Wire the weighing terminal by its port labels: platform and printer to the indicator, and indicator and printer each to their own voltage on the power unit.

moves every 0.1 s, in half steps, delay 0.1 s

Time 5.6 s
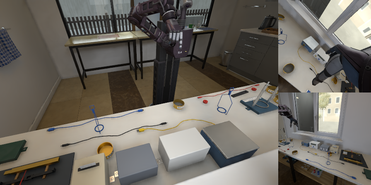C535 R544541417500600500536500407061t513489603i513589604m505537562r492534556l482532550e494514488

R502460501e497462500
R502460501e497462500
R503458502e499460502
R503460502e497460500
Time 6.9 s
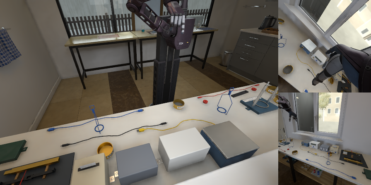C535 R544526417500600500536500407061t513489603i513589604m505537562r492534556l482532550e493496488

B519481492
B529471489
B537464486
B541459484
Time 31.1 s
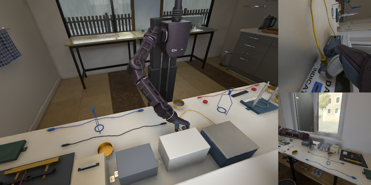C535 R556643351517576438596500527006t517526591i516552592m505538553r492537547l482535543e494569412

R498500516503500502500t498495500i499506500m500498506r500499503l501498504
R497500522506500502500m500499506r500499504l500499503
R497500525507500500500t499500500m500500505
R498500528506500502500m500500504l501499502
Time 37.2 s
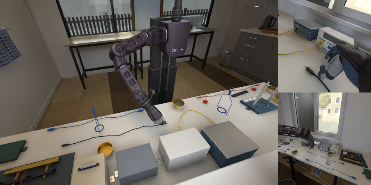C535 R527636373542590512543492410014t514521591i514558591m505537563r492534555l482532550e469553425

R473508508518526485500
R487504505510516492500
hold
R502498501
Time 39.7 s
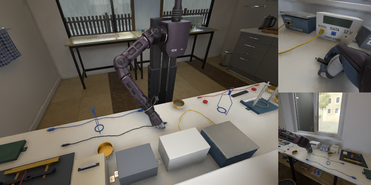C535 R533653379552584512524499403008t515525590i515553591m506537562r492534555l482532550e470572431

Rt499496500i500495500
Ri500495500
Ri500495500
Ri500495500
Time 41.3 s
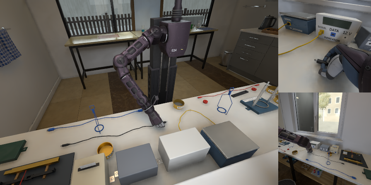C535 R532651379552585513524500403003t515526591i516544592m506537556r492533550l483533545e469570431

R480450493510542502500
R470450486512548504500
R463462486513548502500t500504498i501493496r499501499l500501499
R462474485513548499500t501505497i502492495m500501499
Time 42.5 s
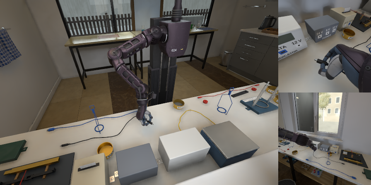C535 R509637367551584483433527431003t515526591i516545592m506538554r492536548l482535543e462563437

R461504468512546494500e515502479
R463506459509548491500
R468506455506544492500
R476508461506538492500i502493496
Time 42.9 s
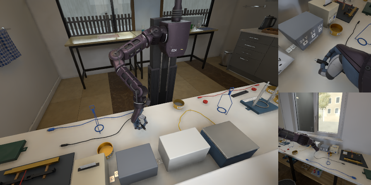C535 R500638360548583472415536461003t515526591i516545592m506538554r491536548l482535544e465564433

R487506474505526493500
R495502489501514498500
hold
Rm500499500
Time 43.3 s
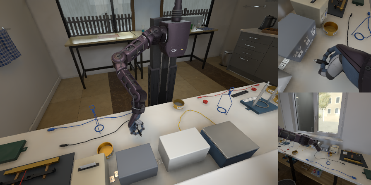C535 R496639354545582465411541480003t515526591i518545592m506538554r492536548l482535544e469567429

hold
hold
R507506483497504500500
R510514465494508498500t501502499m500500501r500499501l501499500
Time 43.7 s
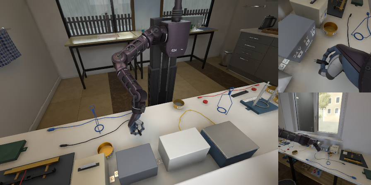C535 R496639354545582465411540480003t515526591i518545592m506537554r491536548l482535544e469567429

R513520458491510499500i498494497l501499501
R513520460491510499500
R513514468i499494496
R509508477497504500500t500504498
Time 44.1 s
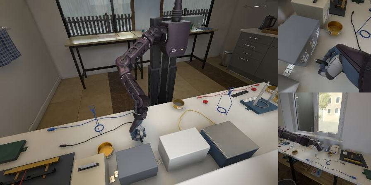C535 R498643345544580458410541484003t516525591i516545593m506537555r492535549l482534544e476572425

R504504488t500502498i501495497
R502500497m500500501
Rr500500501
Rt500502499l500500501
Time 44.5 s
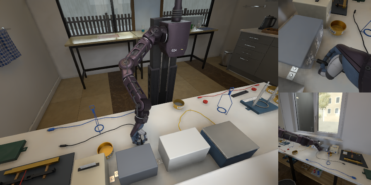C535 R499644342543579457410540485003t516525591i516545592m506537555r492535549l482534545e480574423

R502498501500498500500
R501498498500488500500t500503498
R502498494502480501500r500500499l500500499
R500498493502484501500i501494497m500500499
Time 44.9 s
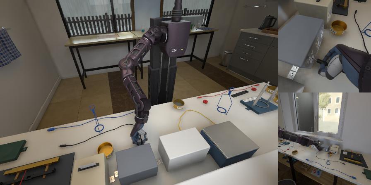C535 R499644341544579458410540482003t516525591i516545592m506537556r492535550l482534545e480573423

R502498494
R503498495
R503496495
R503498495
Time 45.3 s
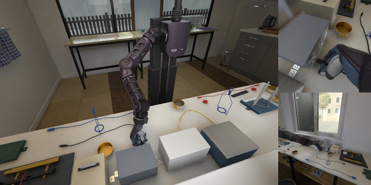C535 R499644340547580462412540476003t516525591i516545592m506537555r492535549l482534544e481573422

R505498493
Rt500504498i501493496r500501499
Rt501505498m500500499l500501499
Ri502492495r500501498
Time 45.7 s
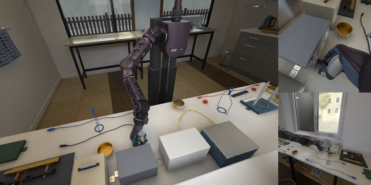C535 R500644339547580462412540476003t515526591i516545592m506537555r492535549l482534544e482574421

Rt501506497i502491494m500501498
Rt501508496i502490494
R503498507497502498500t501507497l500500499
R502496514492504497500t501506497i501491495
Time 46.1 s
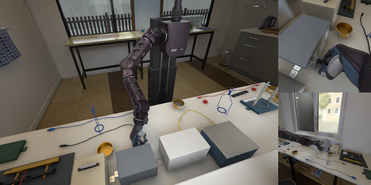C535 R499644339547580462412540476003t515526590i516545592m506538553r492536547l481535543e482574421

R501496513494504498500t501505498i501492496
R500498507t500502498i500495497
Rt500501499m500499501r500500501l501499501
Ri501495498m500499502r500499502l501499502
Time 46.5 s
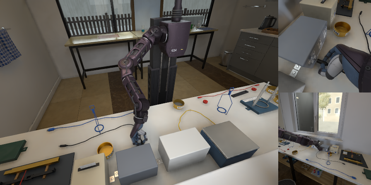C535 R500644340547578458412541476003t516525591i516545592m506538553r492536547l481535543e479574423

R502498501t500502498i501495497m500499503
R503498500500498500500t500503498
R503498495500496500500m500500501
R503498495i501494497
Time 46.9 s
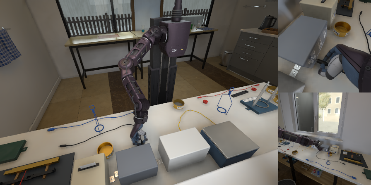C535 R500644340547578459412541476003t516525591i516545592m506537555r492535549l482534544e479574423

R503498495m500500499
R502498494
R505496493t500503498
R506496492t500504498i501493496m500501499r500501499l500501499
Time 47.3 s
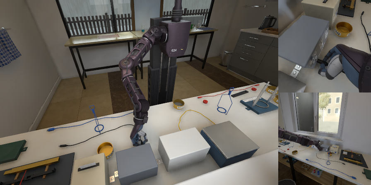C535 R500644339548578459412541475003t515525591i516545592m506537555r492535549l482534544e481574422

R506498492t501505497i502492495
Rt501506497i502491495m500501499r500501498
Rt501507497i502491495l500500499
Ri501490494m500500499
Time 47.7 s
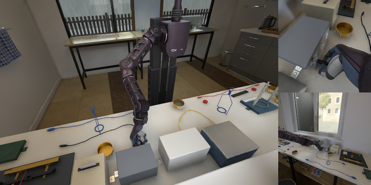C535 R500644338548578459412541475003t515526590i516545592m506538554r492536548l482535544e481574422

Ri502490494
R508498496t502510495i503487492
Rt503518490i504481485m500500501r500500501l500500501
R511496495t504524484i506477478
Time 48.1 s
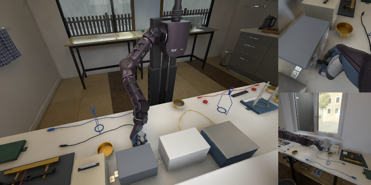C535 R500644338548578459412541475003t514526590i516545592m506538553r492536547l482535543e481574422

Rr499500500
R511496495t504525484i506476478m500500499l500500499
R511496495
R512496494500498500500i507475477
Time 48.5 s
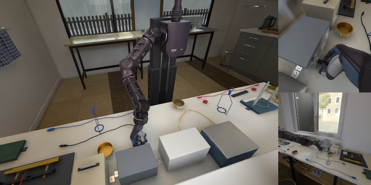C535 R500644338547578459412541475002t515527590i516545592m506538554r491536548l481535543e482574422

R514496490e510494490
R516496487
R518496485
R519494484
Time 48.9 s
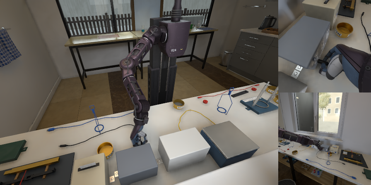C535 R500644338547578460412540476002t514527590i516546592m506538553r491536547l481535543e482573421

R518494481
R519494479
R522496479t505524483i507473476
R523496477
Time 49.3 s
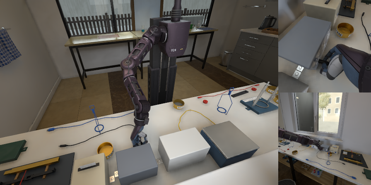C535 R500644337547579460412540476001t512529589i515547593m506538553r491536547l481535543e484573420

hold
hold
R518494485
hold
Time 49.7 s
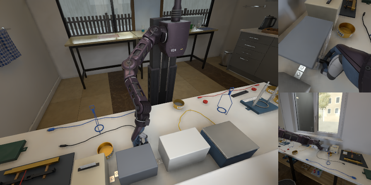C535 R501644336547579460412540476000t511530589i515548593m506538553r491536547l481535543e485574419

R516494487t505518490i505477483
R509496494498498499500t502506497i502491496
R503498502500500500500t500499500i500501500
R502500504t500497500i499503500
R503496502t500495500i499505499
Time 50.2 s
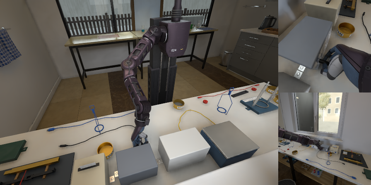C535 R501644336547578459412540476002t511528589i515549593m506538553r491536547l481535543e484574420

R500478510t501489500i498511498m500499504r500498502l501499503
R496458519502494504500t502493501i499511498m500500505r501498503
R491454530510480510500t502497501i499506498m499500505r500499506l501499505
R486462537518466515500t502501501i500500499m499500505r500499505l500499502
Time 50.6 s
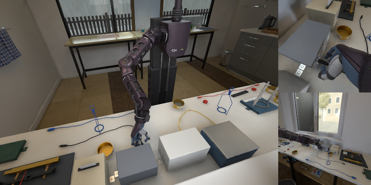C535 R501638339547580462412539474017t512520590i514560591m506537557r492534550l482534545e480571421

R475472532521460519500i500497500m500499504l500500501
R464478523520460524500i500498501m500499504r500500502l500500501
R461486514515460528500r500500502
R463494508511460530500
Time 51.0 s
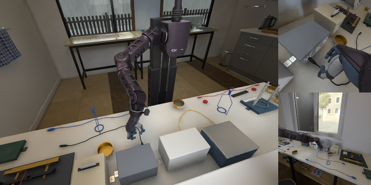C535 R494633345540591487416530454014t514521590i514558591m505536562r491534554l482533547e475565423

R461496504510460531500l500500501
R456498501510460531500l500500501
R451498500510460531500e501488496
R450500499509460533500l501500501
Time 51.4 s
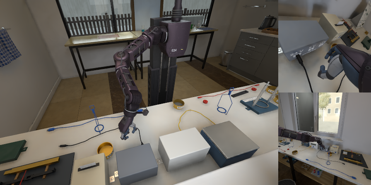C535 R484633346520598503428517432014t514521590i514558592m505536562r491534555l482533549e474563423

R450500499509460533500
R450500499508460530500
R451500500508460530500
R453502501509460533500
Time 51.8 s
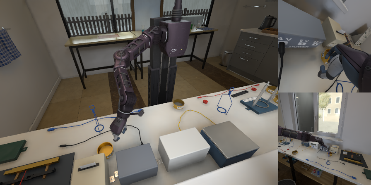C535 R472633346494599512449507414014t514521590i514558592m505536562r491534556l482533549e474562423

R457504502509460533500
R460504501507460532500
R456506503505464528500
R452510505502468526500
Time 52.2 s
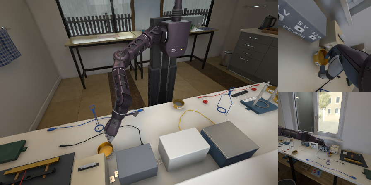C535 R461634345468594512475504403014t514521590i514558592m505536562r491534556l482533549e473562423

R458516507498470523500
R470518508496474519500
R483512507496484512500
hold
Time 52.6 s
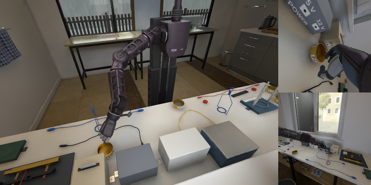C535 R452638346452588503495500400014t514521590i514558592m505536562r491534556l482533549e471564426

hold
hold
hold
R503520500
R501540498
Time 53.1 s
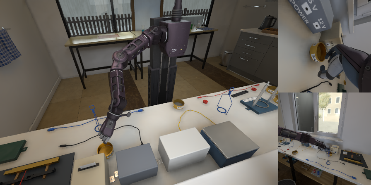C535 R452638346451587502496500400014t514521590i514558592m505536562r491534556l482533549e471564426

R500544500
R502534504
R505520513
R507506522500500500500
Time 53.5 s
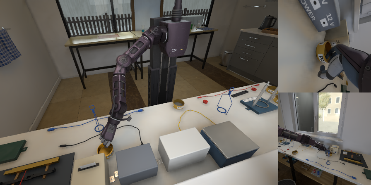C535 R452647346451587502496500400014t514521590i514558592m505536562r491534556l482533549e476570425

R506500526e480486511
R505498528
R508498527
R506498526
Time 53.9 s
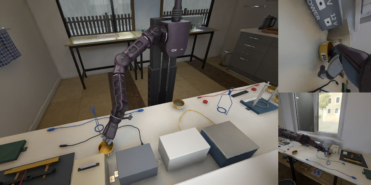C535 R453648350452587502496500400014t514521590i514558592m505536562r491534556l482533549e472568427

R506498526
R505496523
R505482511
R502470497
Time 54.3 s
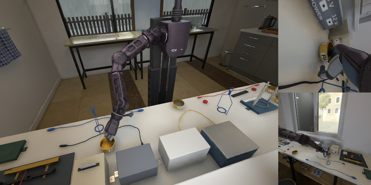C535 R454647356452587502496500400014t514521590i514558592m505536562r491534556l482533549e468566430

R502462494
R502462497
R501474498
hold
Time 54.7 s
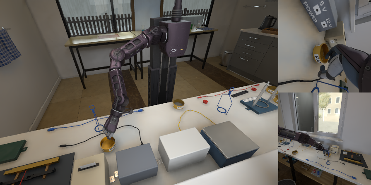C535 R454641355452587502496500400014t514521590i514558592m505536562r491534556l482533549e466562431

R502498501
hold
R503494502
R505470503
R507440505500498503500
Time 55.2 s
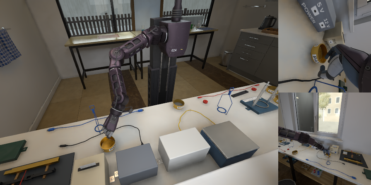C535 R454639355452587502496500400014t514521590i514558592m505536562r491534556l482533549e465561432

R507412507498494503500
R511394508493492503500
R510388510487488501500
R513388509487488501500
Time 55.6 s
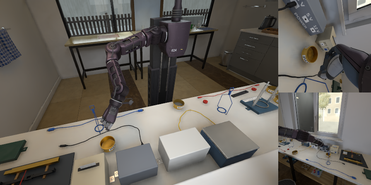C535 R456619356450587497501496400014t514521590i514558592m505536562r491534556l482533549e457551440

R521392512493492503500
R532398517503496507500
R556430528510500510500
R577462537515504513500
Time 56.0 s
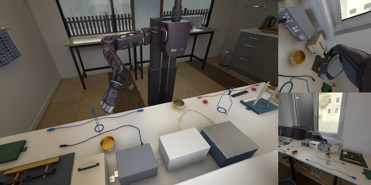C535 R460599358449585490506492400014t514521590i514558592m505536562r491534556l482533549e454546445

R572486536510504510500
R554496528505502503500
R528502515
R511502505502500501500
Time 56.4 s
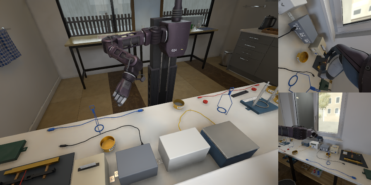C535 R474594366443582497505500400014t514521590i514558592m505536562r491534556l482533549e456547442

hold
hold
hold
hold
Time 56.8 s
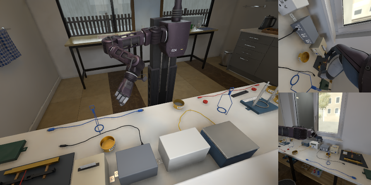C535 R474594366443582498505500400014t514521590i514558592m505536562r491534556l482533549e456547442

B500498500
B500493500
B500485500
B500476500
B500467500
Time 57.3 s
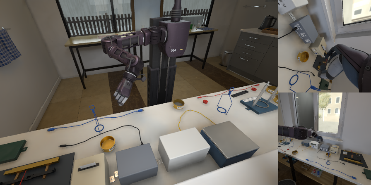C535 R472594365443582497505500400014t514521590i514558592m505536562r491534556l482533549e453547441

B500461500
B500456500
B500451500
B500447500
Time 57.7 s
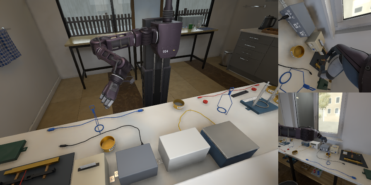C535 R456594361443582498505500400014t514521590i514558592m505536562r491534556l482533549e438547437

B500444500
B500443500
B500442500
B500444499
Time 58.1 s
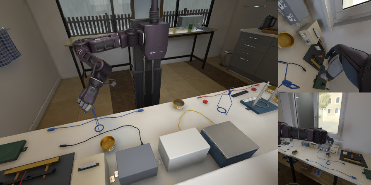C535 R433594354443582498505500400014t514521590i514558592m505536562r491534556l482533549e415547431

B500446499
B500450500
B500454500
B500460500
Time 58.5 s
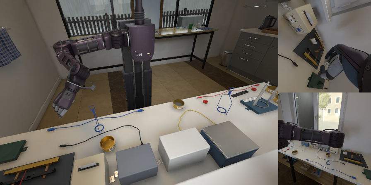C535 R408594347443582498505500400014t514521590i514558592m505536562r491534556l482533549e388547423

B500466500
B500473500
B500481500
B500490500
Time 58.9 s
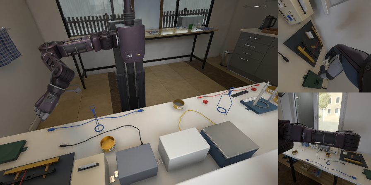C535 R395594344443582498504500400014t514521590i514558592m505536562r491534556l482533549e376547420

hold
hold
hold
hold
